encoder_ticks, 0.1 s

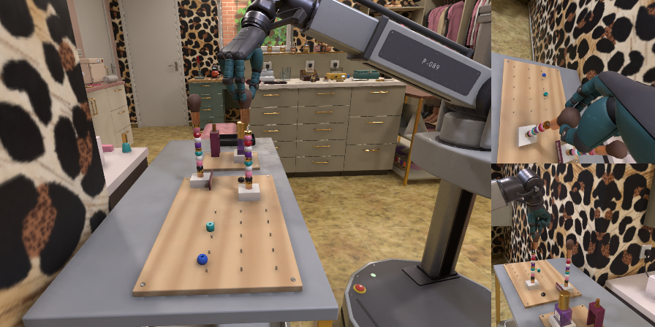R joints 9 112 122 26 -86 -44, 674 -6 242, 0 -1 -100, 77 63 -1, 26, tips 15 27 121, 24 67 123, 6 68 122, -8 28 65, -17 31 57. Torso joints 525. Base. Camera 808 599 316, -20 -91 -35, -98 22 -2
2151,3328,122,2348,1065,1548,26,15,27,121,24,67,123,6,68,122,-8,28,65,-17,31,57,525,0,0,2048

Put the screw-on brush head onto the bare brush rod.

2147,3327,117,2347,1066,1551,11,17,42,116,23,58,121,6,59,119,-8,28,64,-17,31,58,525,0,0,2048
